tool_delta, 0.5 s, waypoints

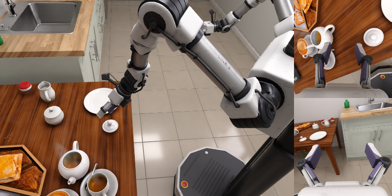R 294 602 1174, -99 8 -13, -13 9 99, 96. L -145 663 549, -58 80 -13, 44 45 78, 55. Camera 1610, 3 72 69, 100 -4 0

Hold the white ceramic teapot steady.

R500500500500500500500 L505563515492503436501
